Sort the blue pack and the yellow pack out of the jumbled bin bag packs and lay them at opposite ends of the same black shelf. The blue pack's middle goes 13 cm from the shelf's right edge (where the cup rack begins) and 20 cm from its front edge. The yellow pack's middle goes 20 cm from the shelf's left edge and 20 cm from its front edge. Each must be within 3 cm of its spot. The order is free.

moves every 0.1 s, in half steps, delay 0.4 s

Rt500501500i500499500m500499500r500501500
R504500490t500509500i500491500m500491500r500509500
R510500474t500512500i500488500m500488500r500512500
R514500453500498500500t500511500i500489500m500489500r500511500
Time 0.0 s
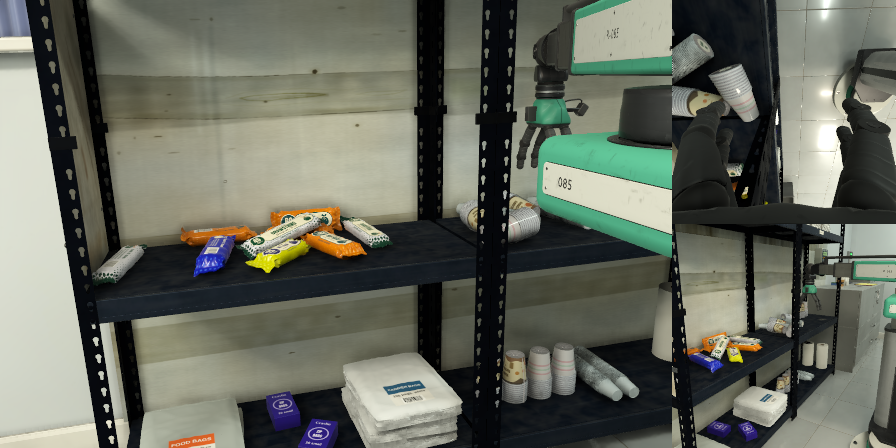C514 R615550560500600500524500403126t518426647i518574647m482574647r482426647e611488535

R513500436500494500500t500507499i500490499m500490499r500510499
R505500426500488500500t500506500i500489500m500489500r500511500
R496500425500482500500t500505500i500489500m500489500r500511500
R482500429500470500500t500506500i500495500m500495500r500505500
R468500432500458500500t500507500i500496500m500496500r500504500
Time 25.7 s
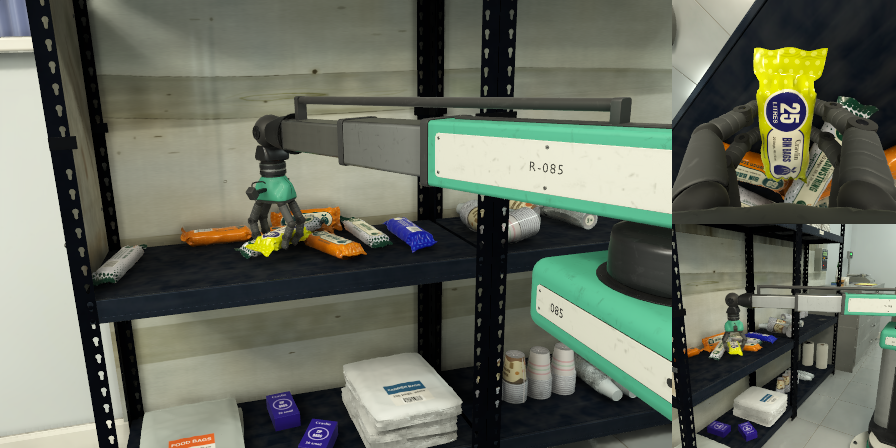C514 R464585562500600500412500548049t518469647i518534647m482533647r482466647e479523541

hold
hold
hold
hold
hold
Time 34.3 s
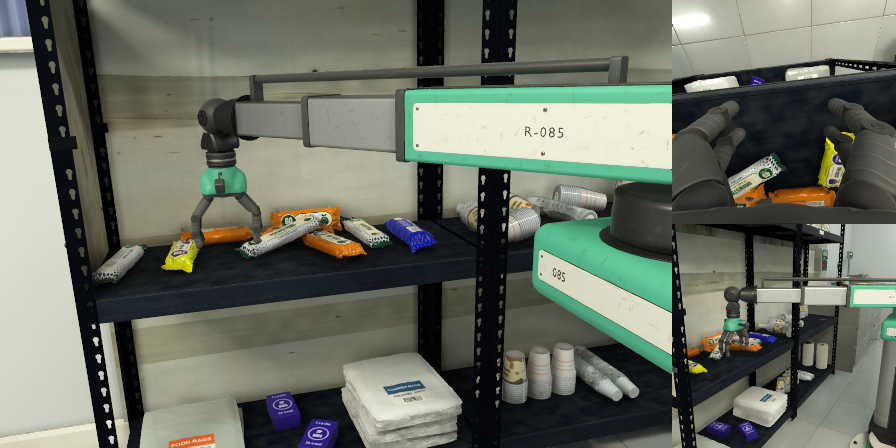C514 R442575531500600500401500485100t518442646i518557647m482557647r482443647e461514514

hold
hold
hold
hold
hold
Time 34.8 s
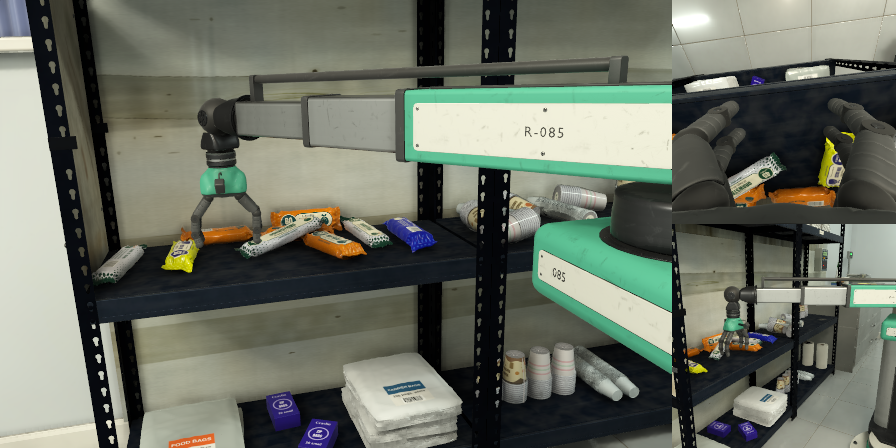C514 R442575531500600500401500485100t518442646i518557647m482557647r482443647e461514514

done
